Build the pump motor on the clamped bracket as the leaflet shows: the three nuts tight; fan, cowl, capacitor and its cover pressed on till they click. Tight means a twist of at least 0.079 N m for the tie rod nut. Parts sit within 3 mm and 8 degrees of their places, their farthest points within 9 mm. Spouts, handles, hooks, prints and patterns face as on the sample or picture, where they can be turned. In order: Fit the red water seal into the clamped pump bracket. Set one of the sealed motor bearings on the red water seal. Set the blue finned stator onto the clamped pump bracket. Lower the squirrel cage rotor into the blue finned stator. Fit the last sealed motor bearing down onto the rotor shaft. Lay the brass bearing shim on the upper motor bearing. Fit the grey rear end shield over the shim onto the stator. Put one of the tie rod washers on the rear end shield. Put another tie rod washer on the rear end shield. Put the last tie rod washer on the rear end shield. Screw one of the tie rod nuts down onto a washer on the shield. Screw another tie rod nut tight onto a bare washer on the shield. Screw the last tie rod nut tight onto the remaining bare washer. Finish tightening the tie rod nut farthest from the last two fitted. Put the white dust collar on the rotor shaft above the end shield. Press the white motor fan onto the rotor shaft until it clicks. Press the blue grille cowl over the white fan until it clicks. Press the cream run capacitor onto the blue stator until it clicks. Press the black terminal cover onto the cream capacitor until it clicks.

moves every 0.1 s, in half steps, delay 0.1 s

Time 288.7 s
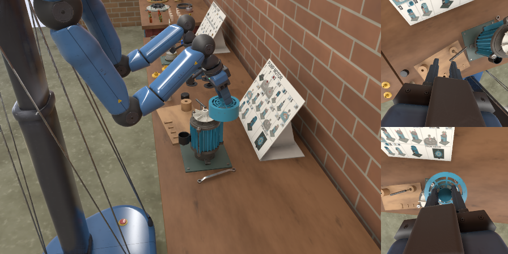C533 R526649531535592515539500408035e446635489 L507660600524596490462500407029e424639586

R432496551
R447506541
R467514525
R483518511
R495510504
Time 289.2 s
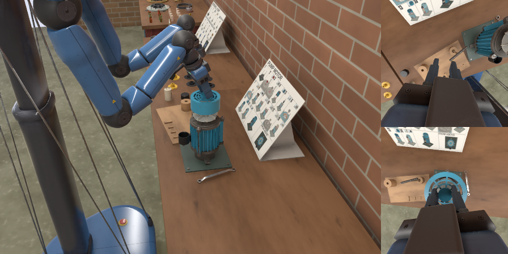C533 R512651542535592515541500409035e438637490 L507660600524596490462500407029e424639586

hold
hold
hold
R500506500
R502516499498500501500
R502522499
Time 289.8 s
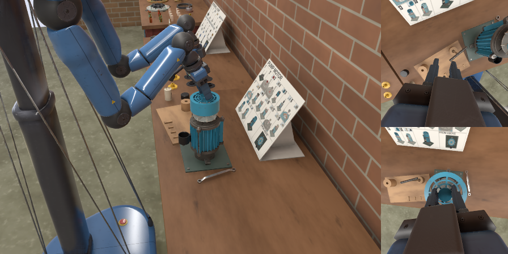C533 R512652543535593515541500409035e437638490 L507660600524596490462500407029e424639586

R500524500
R499528498
R499530498
R498530501
R498528501
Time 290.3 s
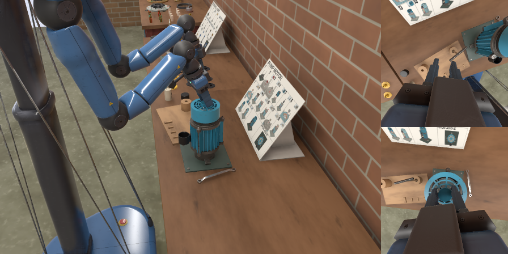C533 R512660542534593515541499409035e435639488 L507660600524596490462500407029e424639586

R497524499
R497520499
R497526497
R497534497
R497536497
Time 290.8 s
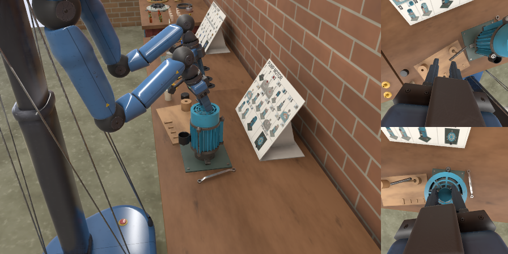C533 R512664543536592515540500408035e433639487 L507660600525596490462500407029e424638586

hold
hold
hold
R497528497
R497520499
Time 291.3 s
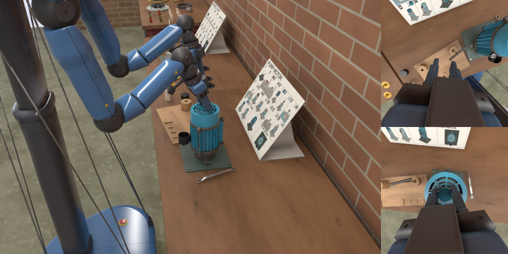C533 R512664543537592515540499408035e433639486 L507660600525596490462500407029e424639586

R497510499
R498504501500498504510
R498502501501498504508
R498500501
R498500501501498502500
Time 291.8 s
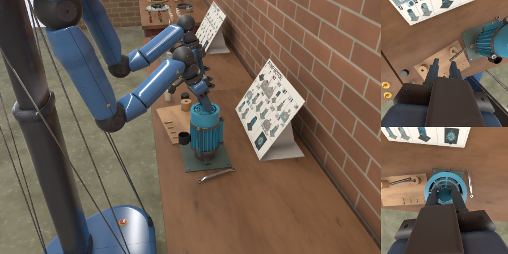C533 R512664543535592515540499408035e433639487 L507660600525596490462500407029e424639586

hold
hold
hold
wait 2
R495488498 L494498507501496502500
R493476492 L487498516501492504519
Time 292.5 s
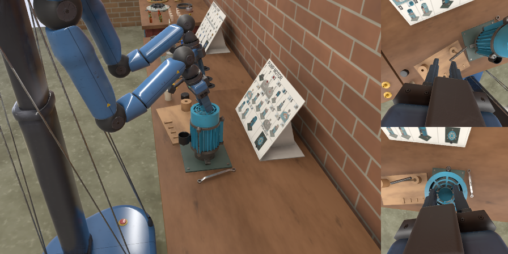C533 R512664543534593515541500409043e434639487 L507660600525596490462500407029e424639586

R506472483498502501500 L476508532502480506500
R523476470499506503500 L467522549502466510500
R541480455497512510500 L458532565504456516500
R557486440495518515500 L451538576503448518500
R569490434495524515500 L448540579501444519500
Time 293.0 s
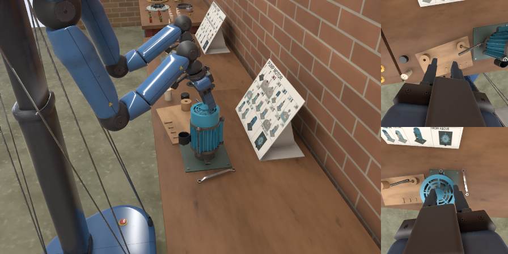C533 R516658536532594512536500407043e438638488 L499664611518598497486500401043e421639587

R571494433496526517500 L448542577499444522500
R572494435496524517500 L448542577497444520500
R572496435496524517500 L448542577494444519500
R571496433497526516500 L450542576492444518500
R571494433498526518500 L453544575492444518500
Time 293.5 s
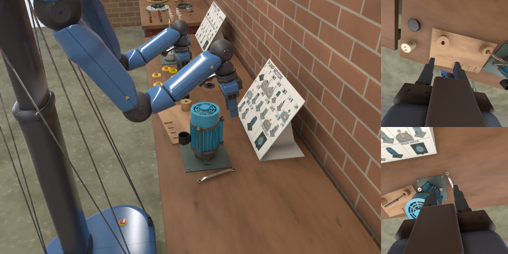C533 R536656517518598503514500401043e457631489 L485676633499600499540499408048e421639592

R569492434498524518500 L457544574489446517500
R567492434499524515500 L458542576488448513500
R559494442500520513500 L458542576491460510500
R549494450501514508500 L456542572494474507500
R534498464 L459542562499486503500
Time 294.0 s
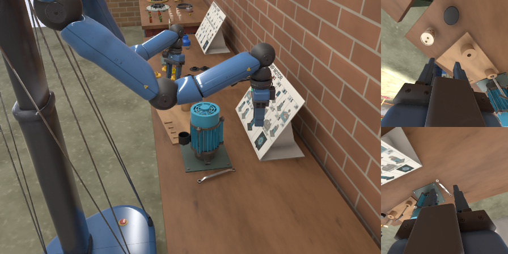C533 R555655499502600500491500400043e478617485 L472688654488598485579500438048e425635605

R521500477500502500500 L468542551
R511500489 L481538529
L493530511
L499518503
hold
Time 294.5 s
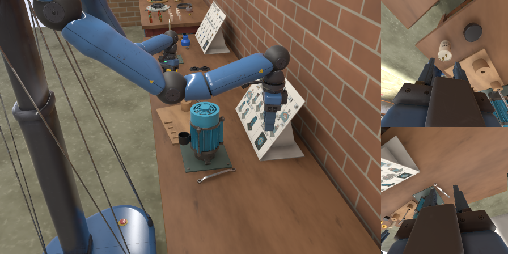C533 R560654493500600500488500401043e483612482 L465699665488598483582500443048e425633612

hold
R497500499
hold
hold
L499514498
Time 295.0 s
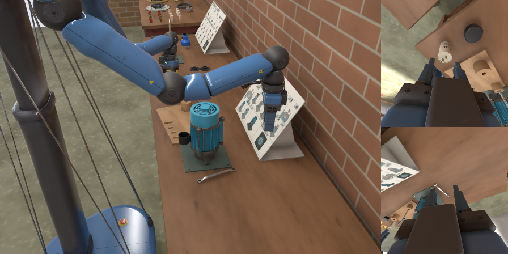C533 R560655493500600500488500401043e483613482 L465700665488598483582500443048e425633611

L499528498498502501500
L499536498
L500538500
L498532501
L500520500
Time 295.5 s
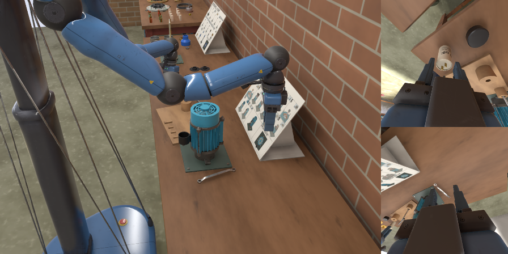C533 R560655493500600500488500401043e483613482 L465709665488598482582500442048e426632613

L500508500
hold
hold
L499500498500500500482
hold
hold
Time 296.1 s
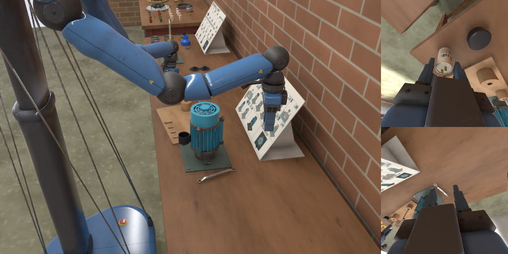C533 R560655493500600500488500401043e483613482 L465711665488598483582500442048e426632613

hold
hold
hold
hold
L500500500500500500490
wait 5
L499482498
L500466494500504500500
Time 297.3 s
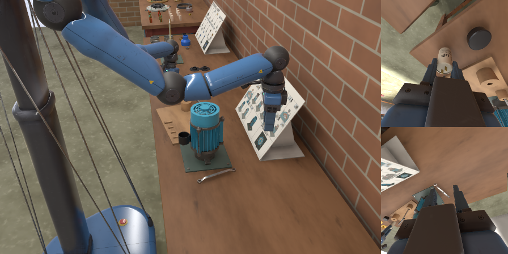C533 R560655493500600500488500401043e483613482 L465711665488598483582500442036e426632613

L504458475500522500500
L506456453500546500500
L508458429500566500500
L511462410500576500500
L510468402500580500500
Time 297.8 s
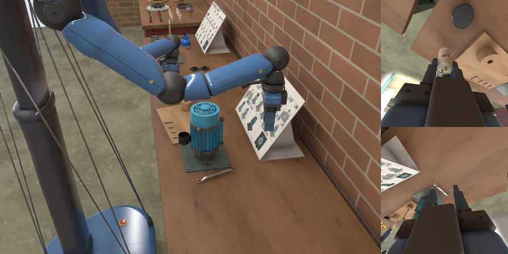C533 R560655493500600500488500401043e483613482 L467700655483598488559500419036e423636603

L508472401498582501500
L508476401499584503500
L509478403499582503500
L508480401498582501500
L508482401497582499500
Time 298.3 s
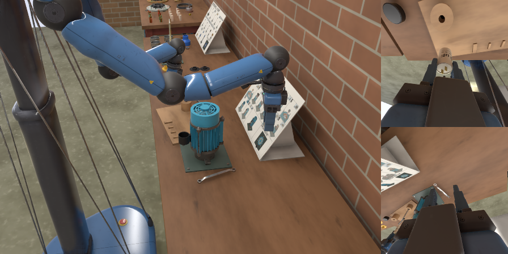C533 R560655493500600500488500401043e483613482 L469692628479598504484500401036e413641586

L510482400500582500500
L512480400500582500500
L514482399498582501500
L515482398498580501500
L517482398498582501500
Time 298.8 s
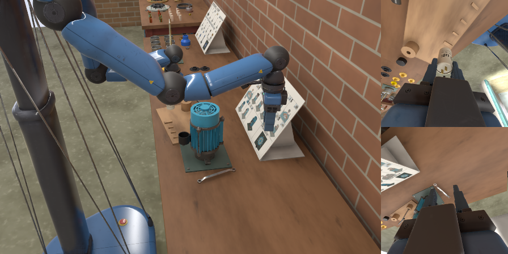C533 R560655493500600500488500401043e483613482 L472687600488598518418500443036e401642580

L520482399498582501500
L524480397497582499500
L527480396497582499500
L532480396498582501500
L534480398498582501500
